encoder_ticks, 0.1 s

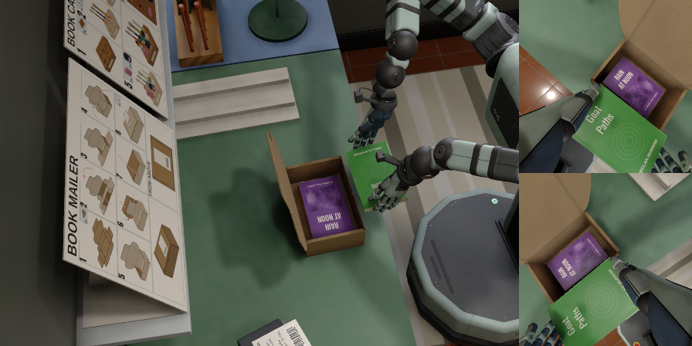R joints 128 35 70 122 53 -12 91, 447 -29 187, 16 85 -50, 22 -53 -82, 25, tips 47 87 63, 22 120 81, 4 128 86, -15 122 82. L joints 149 24 39 124 23 -16 95, 446 34 184, 14 -85 -51, -23 -53 81, 25, tips 46 -87 63, 22 -121 81, 4 -129 86, -15 -121 82. Torso joints 618. Base. Camera 833 936 1653, -6 -55 -83, -98 21 -7
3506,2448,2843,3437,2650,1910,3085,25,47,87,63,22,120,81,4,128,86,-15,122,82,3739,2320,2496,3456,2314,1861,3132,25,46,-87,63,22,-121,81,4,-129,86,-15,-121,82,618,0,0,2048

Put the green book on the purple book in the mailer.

3492,2455,2849,3439,2620,1922,3082,10,47,87,63,21,111,91,5,121,93,-14,111,92,3726,2328,2505,3455,2289,1873,3129,10,46,-87,63,20,-107,93,5,-122,92,-14,-114,89,618,0,0,2048
